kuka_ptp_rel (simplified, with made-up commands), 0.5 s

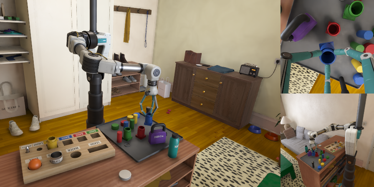R joints 80 26 -93 95 79 -83 -95, 596 -47 149, 1 0 -100, -97 25 -1, 36, tips 0 -22 198, 22 13 199, -21 13 199. Torso joints 446. Base. Camera 1262 -1061 738, -56 75 -35, 78 62 8

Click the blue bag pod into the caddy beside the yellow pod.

PTP_REL {A1 -0.09, A2 17.49, A3 0.95, A4 15.44, A5 0.09, A6 -0.76, A7 7.35}
GRIP(20.7)
SET_thumb({thumb_x 0.0, thumb_y -1.4, thumb_z 1.0})
